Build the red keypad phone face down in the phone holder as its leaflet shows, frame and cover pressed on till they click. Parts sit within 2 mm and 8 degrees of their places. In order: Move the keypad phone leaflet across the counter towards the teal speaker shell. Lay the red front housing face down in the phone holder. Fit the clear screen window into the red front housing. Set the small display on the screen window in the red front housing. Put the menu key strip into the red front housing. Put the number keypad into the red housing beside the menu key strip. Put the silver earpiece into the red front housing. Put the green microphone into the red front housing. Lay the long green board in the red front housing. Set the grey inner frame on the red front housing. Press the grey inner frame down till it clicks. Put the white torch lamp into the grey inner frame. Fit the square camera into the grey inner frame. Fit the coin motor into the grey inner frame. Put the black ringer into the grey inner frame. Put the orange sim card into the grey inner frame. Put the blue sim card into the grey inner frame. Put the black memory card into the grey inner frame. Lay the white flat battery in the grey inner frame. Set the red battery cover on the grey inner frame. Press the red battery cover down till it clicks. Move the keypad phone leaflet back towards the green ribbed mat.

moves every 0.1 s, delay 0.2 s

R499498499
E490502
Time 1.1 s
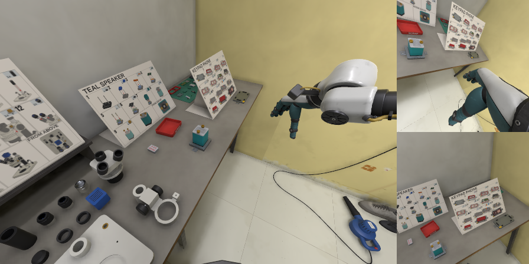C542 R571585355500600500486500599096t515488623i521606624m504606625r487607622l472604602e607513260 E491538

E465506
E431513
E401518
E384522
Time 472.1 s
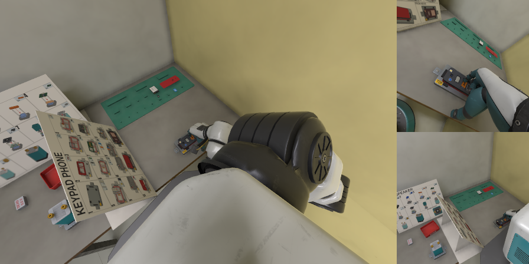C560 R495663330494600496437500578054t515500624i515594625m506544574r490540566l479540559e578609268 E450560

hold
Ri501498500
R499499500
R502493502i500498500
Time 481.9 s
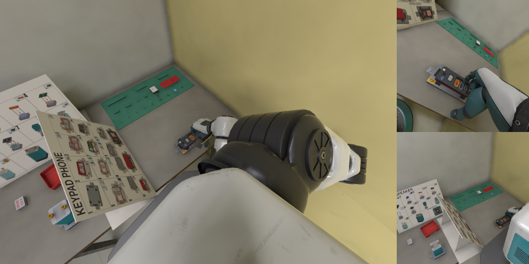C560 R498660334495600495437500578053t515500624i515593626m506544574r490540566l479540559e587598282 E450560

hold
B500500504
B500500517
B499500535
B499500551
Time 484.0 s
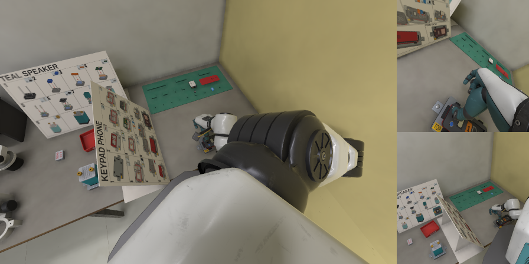C560 R501660344492600498458499591037t516511617i515582615m506544574r490540566l479540559e585598289 E450560

R508499543502529502500t500510497i501490499
R509499543502529502500t501511500i500495500
R508499543501529501500i500495500
R508499544501529501500t499495500i500499500
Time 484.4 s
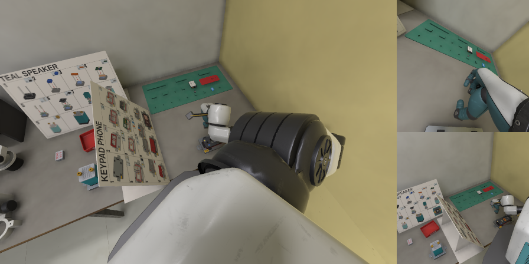C560 R505660363489599503499497600018t517524606i517569608m506544574r490540566l479540559e578604294 E450560

R508499543501529501500t499494499i500498499m500500499r500500499l500500499
R508499543502529501500t500500499i500498500m500500501r499500500l500499500
R508498543502529501500t501503500m500500501
R508499543501529501500t501504500r500500501
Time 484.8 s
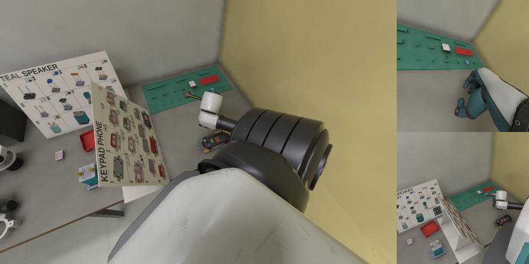C560 R510660383489599510544496590017t516523606i517566607m506543574r490540565l478539559e564612301 E450560

R508499542501528502500t500501500
R508499543501529502500i500499500m500500499r500500499l501501499
R508499543501529501500t500503500m500500499r500501500l501500500
R507499542501528501500t500501500r500500499
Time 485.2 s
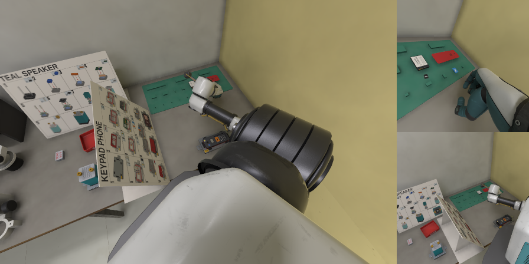C560 R514660399491598515573497569013t517527606i517565608m506543575r490540566l478539560e546616311 E450560

R507504537502525501500t500502500m500500501r500500501
R505510529502520501500m500500501
R503516515501512500500
R500519504
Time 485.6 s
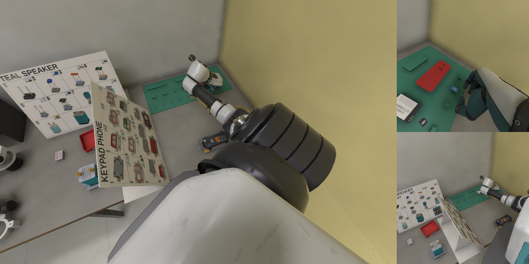C560 R518661416495598519593498536010t517529606i518564608m506543574r490540566l479539560e526612323 E450560

R500515499
R499506498
R500500498
hold
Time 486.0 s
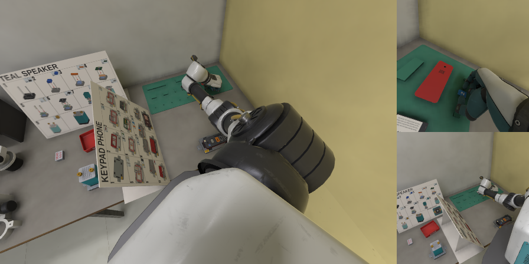C560 R518668419496598519596498529010t517529606i518564608m506543574r490540566l479539560e520610325 E450560

hold
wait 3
R501497498
R502496498
hold
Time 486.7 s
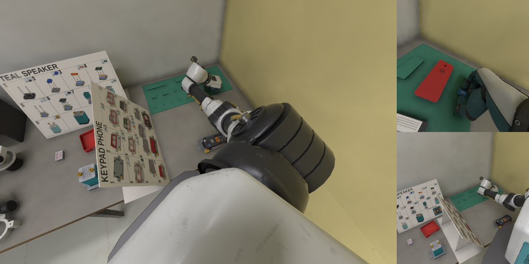C560 R518669419496598519595498530010t517529606i518564608m506543574r490540566l479539560e520611325 E450560

hold
hold
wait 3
R500502498500500501500
R501506498
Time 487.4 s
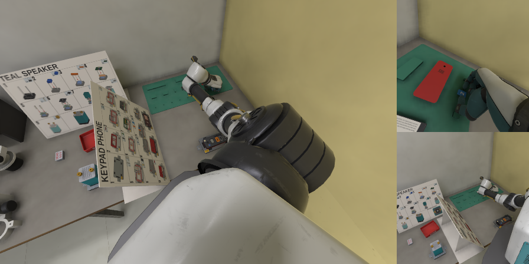C560 R519668419496598519595498530010t517529606i518564608m506543574r490540566l479539560e521611325 E450560

R502505498499500501500
hold
hold
hold
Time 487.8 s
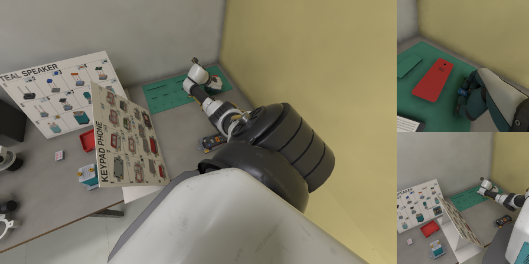C560 R519670418495598518595499530010t517529606i518564608m506543574r490540566l479539560e521611325 E450560

Rt501505500i501495500
hold
Rt500504500i500495500
Rt500502500
Rt499500500i500499500
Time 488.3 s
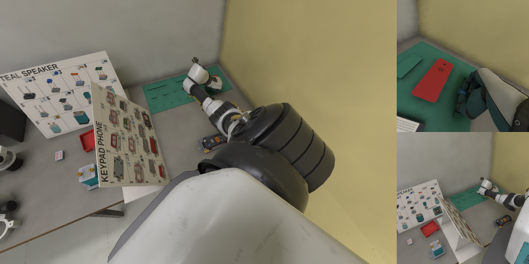C560 R519670418495598518595499530003t518534606i518560608m506543574r490540566l479539560e521611325 E450560

Rt500497499i500499499m500500499r500500499
Rt500498499i500498499m500500498r500500498l500501499
Rt500499500
Rl500500499
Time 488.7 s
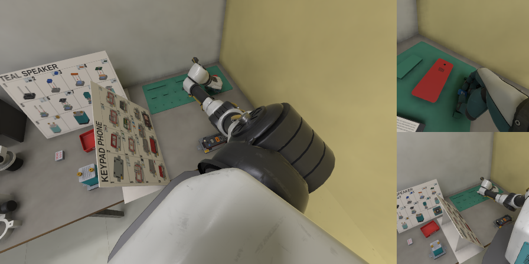C560 R519670418495598518595499530004t517532606i518558608m507543573r490540566l479539559e521611325 E450560

Rl500500499
Ri500499500m500500499
R499496499
R499492499
R500488499r500500499
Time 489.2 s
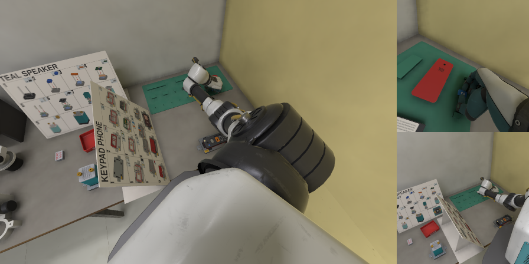C560 R519670418495598518595499530004t517532606i518558608m507543572r490540564l479539558e521611325 E450560

R501487498t500501500
R500488496
R500489493m500500502r500500502l500500502
R501491488r500500501l500500501
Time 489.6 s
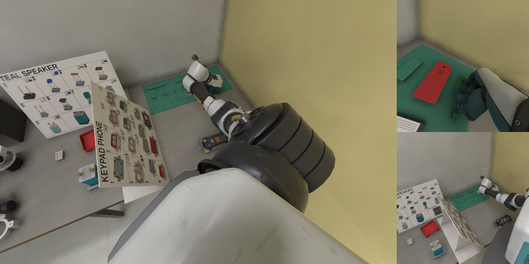C560 R519666418495598519595499530002t517533606i518557608m507543572r490540564l479539558e523611325 E450560

R502494482t500502500i500501500m500500502r500500502l500500501
R502497476t500501500i500500499r500500501
R502498473t500502500i500501500
R502498472
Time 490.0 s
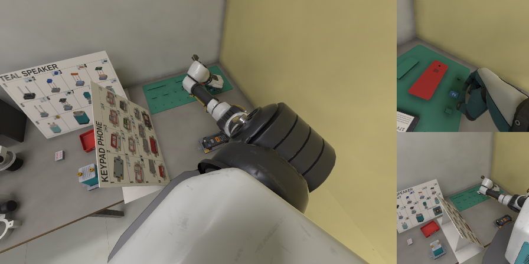C560 R519664412495598519595499530001t517534606i518558607m507543574r490540566l478539559e530614320 E450560

R502498472500500500500
R501498472
R501498472
R502499472
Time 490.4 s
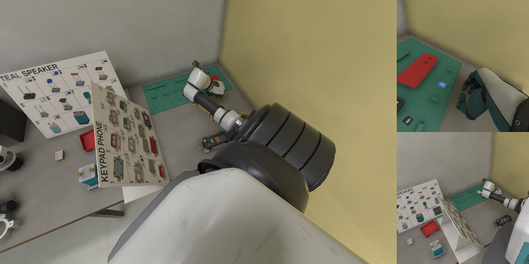C560 R520664399495598519596499530000t517536606i518558608m507543574r490540566l478539559e539617313 E450560

R502499472500500500500
R502499473
R501499473
R501499472500499500500
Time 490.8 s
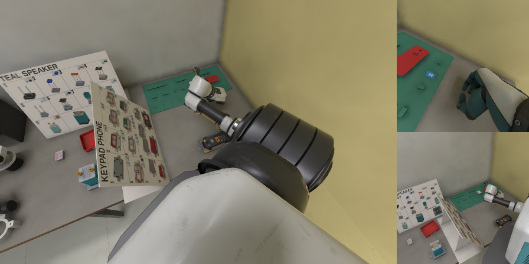C560 R521664389495598520596499530000t517536606i518558608m507543574r490540566l478539559e546619307 E450560

R501499472
R501498473500500500500
R501498473
R502499473
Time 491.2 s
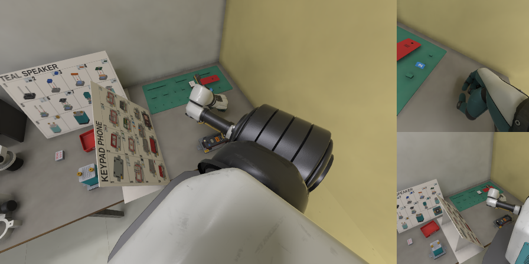C560 R521664377495598520595499530000t517536606i518559608m507543574r490540566l478539559e552620300 E450560

R501500472500500500500
R501499472
R501498473
R501499473
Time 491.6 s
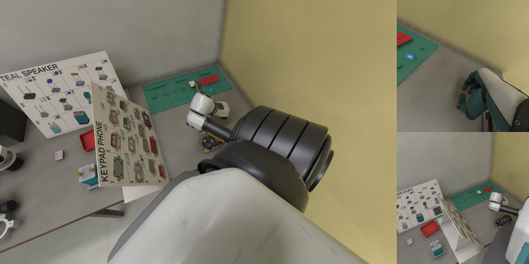C560 R522664367495598520595499530000t517536606i518558608m507543574r490540566l478539559e556621291 E450560

R501499473
R501499473
R500499473
R500499473
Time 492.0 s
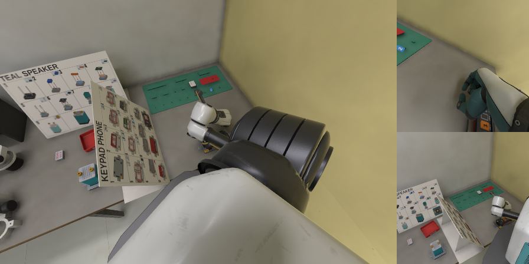C560 R523664356495598520595499530000t517536606i518558608m507543574r490540566l478539559e558622282 E450560

R501499472
R501499473
R500500474501500500500
R500500478
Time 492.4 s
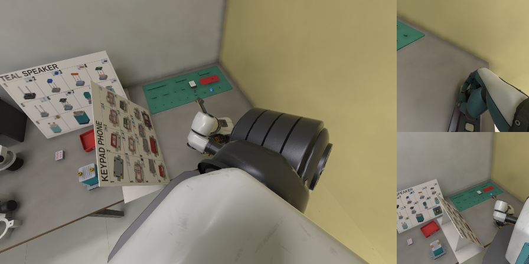C560 R524664343495598520595499530000t517536606i518558608m507543574r490540566l478539559e558623271 E450560

R500500483
R499501490
R499503496
R499502499
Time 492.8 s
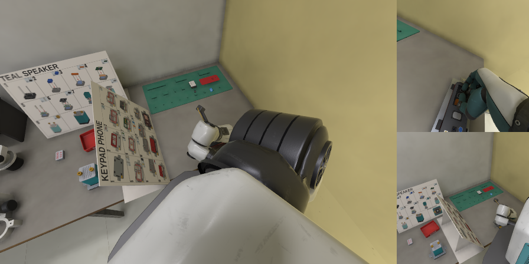C560 R524664337495598521595499530000t517536606i518558608m507543574r490540566l478539559e556623262 E450560

hold
hold
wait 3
R497500501
hold
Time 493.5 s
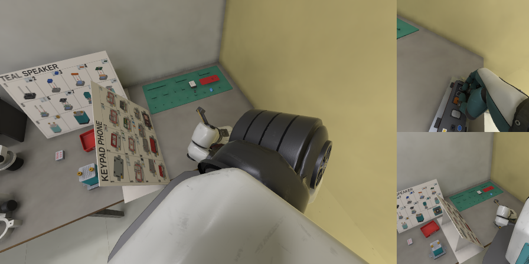C560 R524665337495598521595499530000t517536606i518558608m507543574r490540566l478539559e556623261 E450560

hold
hold
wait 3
R498496512t500493501i499507500
R496495527
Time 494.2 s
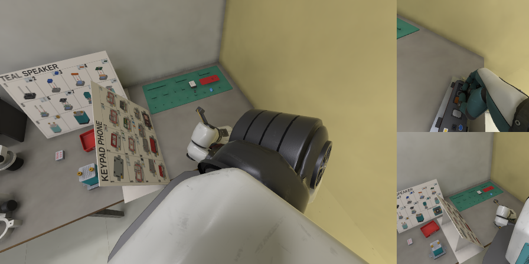C560 R524665337495598521595499530000t517536606i518558608m507543574r490540566l478539559e556624261 E450560

R494495543i499505500
R493498551t500498499
R493498556499500500500
R493498557
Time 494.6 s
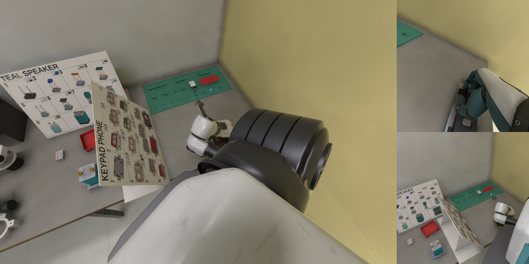C560 R522664350495598521595499530010t517529607i517565608m507543574r490540566l478539559e557623279 E450560

R493497556
R493498555
R492498556
R493498556500500499500
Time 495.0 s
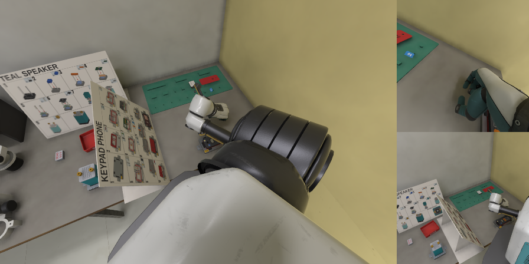C560 R520664373495598520595499530011t517529606i517565608m507543574r490540566l478539559e551621298 E450560

R493498557
R493498556500500500500
R493498554
R494499550
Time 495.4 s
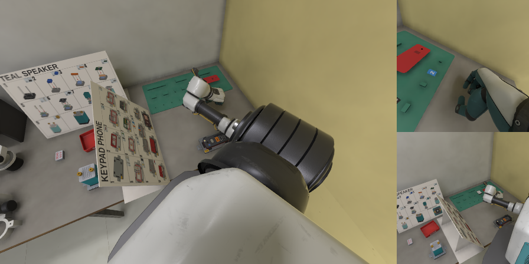C560 R518664397495598519595499530011t517529606i517565608m507543574r490540566l478539559e537618313 E450560

R495504538
R496510523
R498510509
R499505501
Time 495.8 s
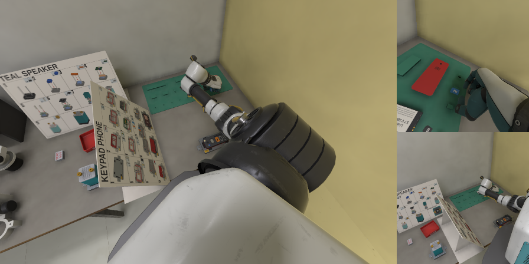C560 R517666416495598518596500529011t517529606i517565608m507543574r490540566l478539559e522611324 E450560

hold
R500499498500500500500
hold
hold
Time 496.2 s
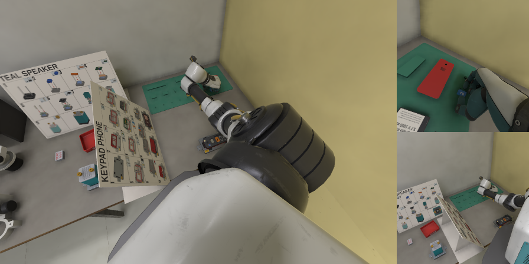C560 R516668418495598519595499530011t517529606i517565608m507543574r490540566l478539559e520611324 E450560

hold
hold
hold
R501497497
hold
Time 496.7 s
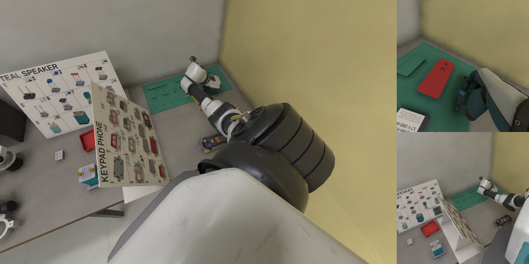C560 R516668418495598519595499530011t517529606i517565608m507543574r490540566l478539559e520611324 E450560

hold
hold
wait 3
R500494499500497500500t500497500i500503500
R500491499500493500500
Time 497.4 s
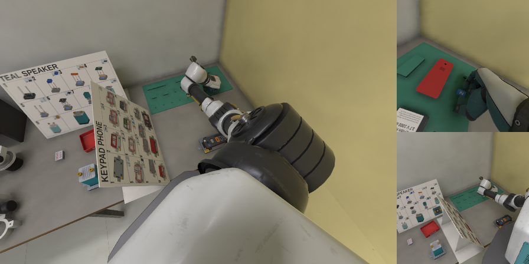C560 R517668417495598519595499530011t517529606i517565608m507543574r490540566l478539559e521611324 E450560

R501492499500488500500
R500496498500484500500
R501498498500481500500
R500498499501481500500
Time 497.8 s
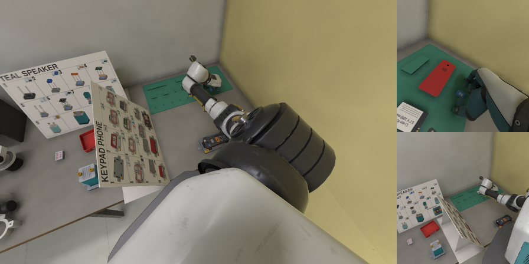C560 R517666417492598517590499544015t517526606i517568608m507543574r490540566l478539559e527613322 E450560

R500497499501481500500
R500498499500481500500
R500498499500481500500
R500498500500481500500
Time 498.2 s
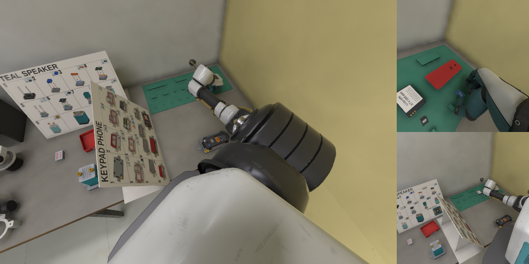C560 R516666417488598515574499567015t517526606i517568608m507543574r490540566l478539559e537614319 E450560

R500498500500481501500
R500498500500481500500
R500498499500481499500
R500498499500482497500
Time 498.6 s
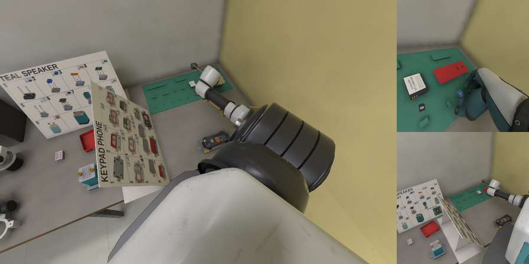C560 R516666418485598511553499585015t517526606i517568608m507543574r490540566l478539559e546611318 E450560

R500499500501483495500
R499500500501483493500
R500501500501484491500
R500500500501484490500
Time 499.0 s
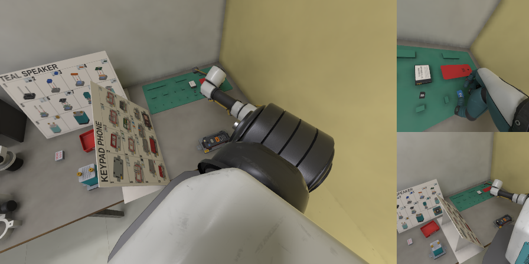C560 R516666418489599508530496595015t517526606i517568608m507543574r490540566l478539559e551610317 E450560

R499500499501484491500
R499500499501483491500
R500501499501483491500
R500501499501483491500
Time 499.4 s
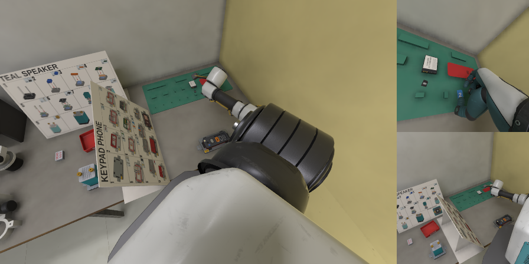C560 R517667418501600508505492600015t517526606i517568608m507543574r490540566l478539559e551609317 E450560

R499501499501484491500
R499500499501484491500
R499501499501483491500
R500500499501485491500
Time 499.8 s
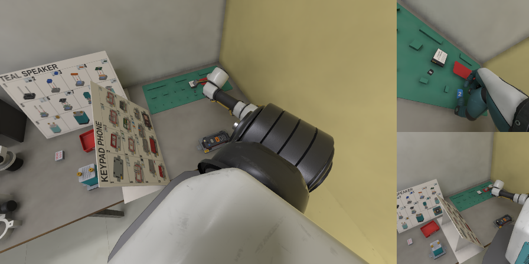C560 R517668418512599510481492598015t517526606i517568608m507543574r490540566l478539559e552609317 E450560

R500500499500490494500
hold
hold
hold
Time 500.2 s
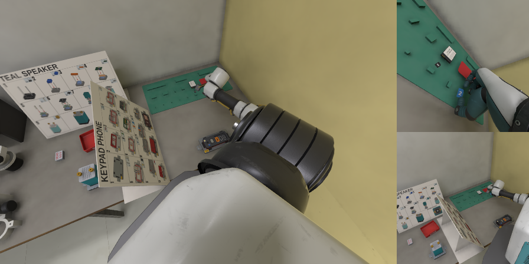C560 R518669418519597513465494594015t517526606i517568608m507543574r490540566l478539559e552609318 E450560

hold
hold
R499498499
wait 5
R500503499501500500500
R500506499
R500505499
hold
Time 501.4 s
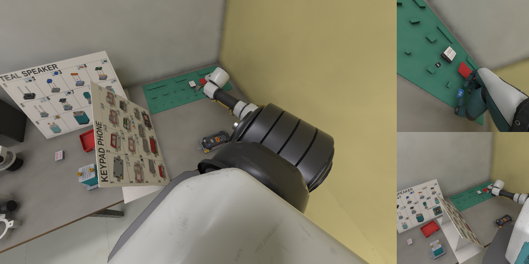C560 R518670418518597513466494594015t517526606i517568608m507543574r490540566l478539559e551610317 E450560

hold
Rt500505500i500495500
hold
hold
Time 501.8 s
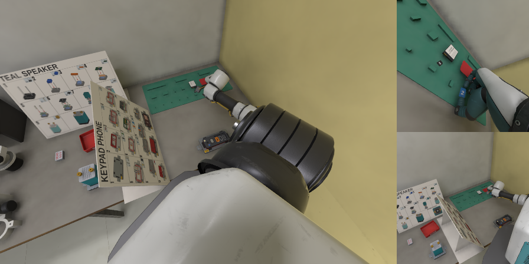C560 R518671418518597513466494594011t517528606i517565608m507543574r490540566l478539559e551610317 E450560

Rt500498500i500499499
Rm500500499r500500499
Rt500499500i500498500l501500499
Ri500499500m500500498r500501498
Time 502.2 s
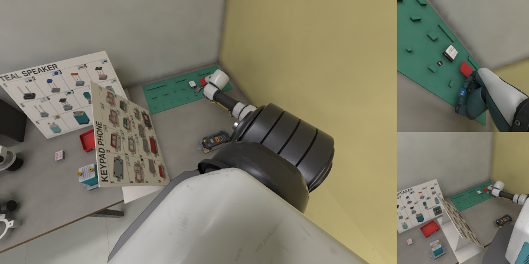C560 R518671418518597513466494594011t517528606i518564607m507543574r490540566l478539559e551610317 E450560

Rl500500499
Rt500501500i500499500l500500499
hold
R500497499
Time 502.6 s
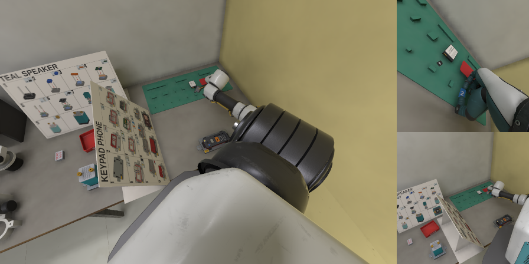C560 R518671418518597514466493594011t517528606i518563608m507543572r490541564l479539558e551610317 E450560

R500495499
R500493500i500498499
R499493499t500501499
hold
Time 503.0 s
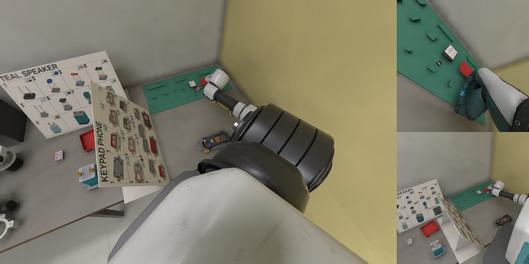C560 R518670418518597514466493594010t517528607i518563608m507543572r490541564l479539558e552609317 E450560

hold
R500498499t500501500
hold
hold
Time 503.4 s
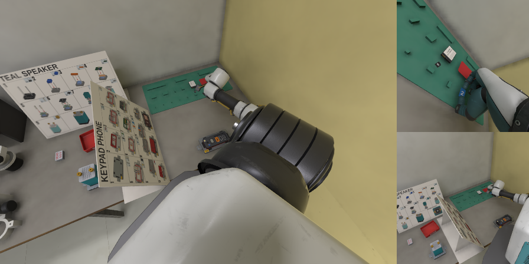C560 R518669418518597513466494594010t518529606i518563608m507543572r490541564l479539558e552609317 E450560

hold
hold
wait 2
R500498500498499504500
R502498501495498508500
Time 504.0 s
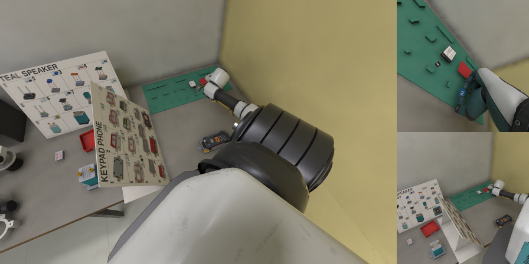C560 R518669418518597513466494594009t518529607i518563608m507543572r490541564l479539558e552609317 E450560

R504498501493498510500
R504498500493497511500
R503498500494498511500
R502498500494498511500
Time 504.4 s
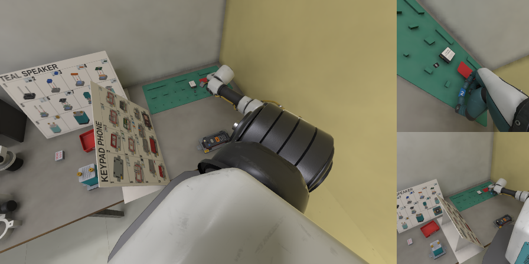C560 R519669419505600506463497593009t518529607i518563608m507543572r490541564l479539558e556604320 E450560

R501499500494499512500
R502499501495500511500
R501499500497500507500
hold
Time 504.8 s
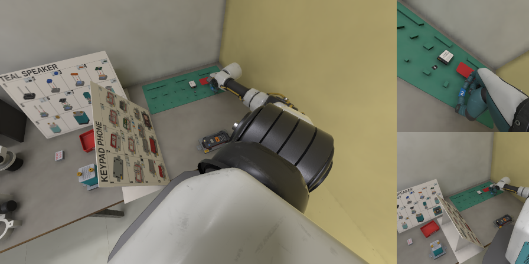C560 R519670419489599498462498593009t518529607i518563608m507543572r490541564l479539558e558600323 E450560

R499498498
hold
hold
R500500498
R500502497501501500500
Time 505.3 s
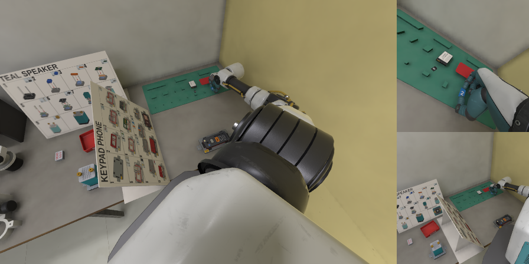C560 R519670419486599497462498593009t518529607i518563608m507543572r490541564l479539558e558600324 E450560

hold
R499499498500500500500i500499500
Ri500499500
Rt500499500i500501500
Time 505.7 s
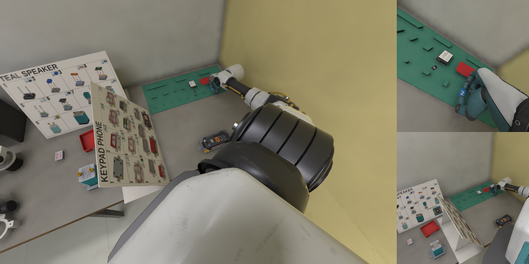C560 R519670419486599498463497593009t518529606i518563608m507543572r490541564l479539558e558600323 E450560

Rt500496500i500503500
Ri500504500
hold
Rm500500501r500500501l500500501
